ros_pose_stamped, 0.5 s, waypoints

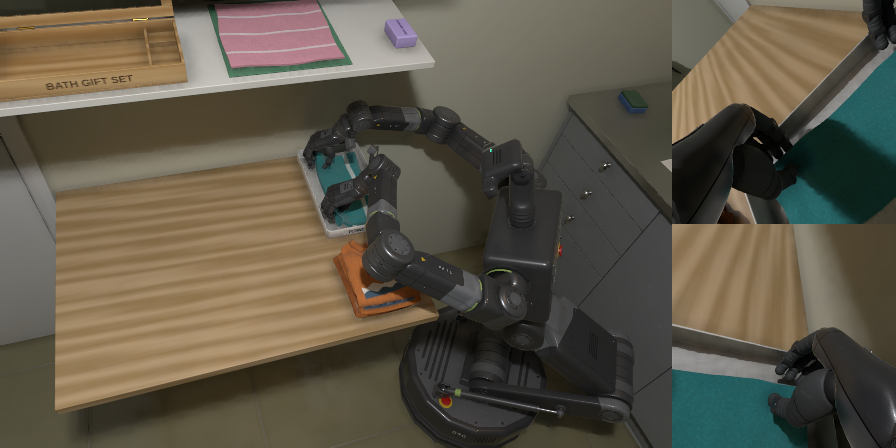R 729 -122 45, -1 6 -100, 96 28 1, 23, tips 15 28 124, 21 65 125, 4 66 125, -13 64 122, -28 66 109. L 609 25 44, 3 -4 -100, -92 -39 -1, 13, tips 16 -34 122, 21 -62 124, 4 -63 124, -12 -61 122, -28 -63 109. Base. Camera 342 1040 1244, 16 -62 -77, -93 -36 9
right_pose: {position: {x: 0.7291, y: -0.1223, z: 0.0449}, orientation: {x: -0.598, y: -0.801, z: -0.021, w: 0.020}}
right_gripper: {position: 0.0230}
right_thumb: {thumb_x: 0.0147, thumb_y: 0.0275, thumb_z: 0.1239}
right_index: {index_x: 0.0207, index_y: 0.0655, index_z: 0.1249}
right_middle: {middle_x: 0.0039, middle_y: 0.0657, middle_z: 0.1251}
right_ring: {ring_x: -0.0128, ring_y: 0.0639, ring_z: 0.1217}
right_little: {little_x: -0.0279, little_y: 0.0658, little_z: 0.1094}
left_pose: {position: {x: 0.6086, y: 0.0252, z: 0.0440}, orientation: {x: 0.834, y: -0.551, z: 0.023, w: 0.010}}
left_gripper: {position: 0.0130}
left_thumb: {thumb_x: 0.0160, thumb_y: -0.0342, thumb_z: 0.1225}
left_index: {index_x: 0.0210, index_y: -0.0616, index_z: 0.1244}
left_middle: {middle_x: 0.0038, middle_y: -0.0628, middle_z: 0.1243}
left_ring: {ring_x: -0.0123, ring_y: -0.0611, ring_z: 0.1218}
left_little: {little_x: -0.0280, little_y: -0.0629, little_z: 0.1092}
base: {forward: 0.0000, left: 0.0000, turn_left: 0.000}

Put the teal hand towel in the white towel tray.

right_pose: {position: {x: 0.7380, y: -0.1147, z: 0.0632}, orientation: {x: -0.597, y: -0.801, z: -0.039, w: 0.015}}
right_gripper: {position: 0.0300}
right_thumb: {thumb_x: 0.0152, thumb_y: 0.0240, thumb_z: 0.1241}
right_index: {index_x: 0.0207, index_y: 0.0688, index_z: 0.1257}
right_middle: {middle_x: 0.0039, middle_y: 0.0689, middle_z: 0.1251}
right_ring: {ring_x: -0.0128, ring_y: 0.0698, ring_z: 0.1217}
right_little: {little_x: -0.0279, little_y: 0.0717, little_z: 0.1094}
left_pose: {position: {x: 0.6180, y: 0.0333, z: 0.0617}, orientation: {x: 0.834, y: -0.551, z: 0.027, w: -0.008}}
left_gripper: {position: 0.0269}
left_thumb: {thumb_x: 0.0153, thumb_y: -0.0262, thumb_z: 0.1243}
left_index: {index_x: 0.0210, index_y: -0.0683, index_z: 0.1259}
left_middle: {middle_x: 0.0038, middle_y: -0.0676, middle_z: 0.1248}
left_ring: {ring_x: -0.0123, ring_y: -0.0689, ring_z: 0.1218}
left_little: {little_x: -0.0271, little_y: -0.0695, little_z: 0.1092}
base: {forward: -0.0001, left: 0.0001, turn_left: 0.000}
